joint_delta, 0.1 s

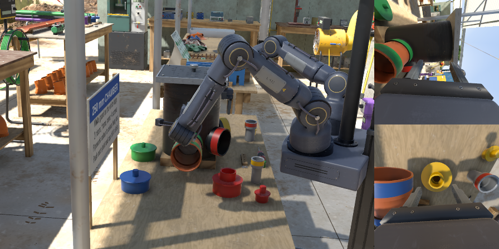R joints 1 66 -22 49 1 63 37, 646 -297 810, 0 0 -100, -73 -68 0, 78. L joints 36 44 -7 96 72 88 -71, 495 274 955, 45 -89 0, -15 -8 99, 69. Torso joints 496. Base. Camera -325 1644 1420, 49 -82 -30, -85 -52 4

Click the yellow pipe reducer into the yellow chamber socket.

R509530500500501466506500 B500500500
